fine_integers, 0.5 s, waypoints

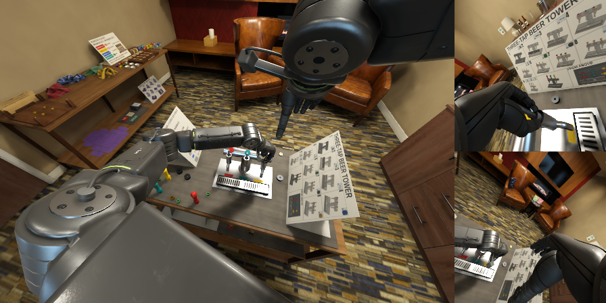R 408 56 569, 0 0 -100, 100 0 0, 81, tips 13 -10 103, 18 89 104, 3 90 105, -11 90 102, -24 88 86. L 567 93 222, 1 0 -100, -79 61 -1, 9, tips 13 -26 104, 20 -49 106, 6 -48 105, -8 -36 47, -18 -35 42. Base. Camera 121 39 774, 56 32 -77, 49 -87 0
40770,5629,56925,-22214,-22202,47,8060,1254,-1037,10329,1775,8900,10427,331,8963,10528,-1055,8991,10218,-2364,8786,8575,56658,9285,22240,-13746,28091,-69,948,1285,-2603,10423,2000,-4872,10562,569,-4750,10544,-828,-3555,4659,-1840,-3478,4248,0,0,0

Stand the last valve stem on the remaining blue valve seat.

40747,5607,56931,-22207,-22196,39,8060,1252,-1034,10330,1776,8898,10428,330,8961,10529,-1056,8989,10218,-2365,8784,8576,56726,9269,21995,-13736,28084,-107,0,1442,-3629,10118,1855,-4186,10332,532,-4284,10342,-843,-3485,4708,-1810,-3481,4244,-3,9,2
